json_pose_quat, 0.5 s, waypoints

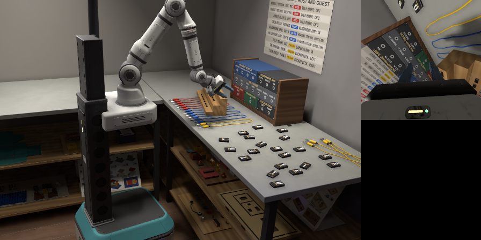R 565 -166 163, 86 -6 -50, -41 48 -77, 44. Base. Camera -636 -1766 796, 46 81 -38, 88 -48 3
{"arm": {"position": [0.565, -0.166, 0.163], "rotation": [0.415, -0.426, 0.755, -0.277], "gripper": 0.044}, "base": [0.000, 0.000, 0.000]}

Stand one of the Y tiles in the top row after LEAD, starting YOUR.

{"arm": {"position": [0.505, -0.305, 0.133], "rotation": [0.305, -0.664, 0.600, -0.327]}}
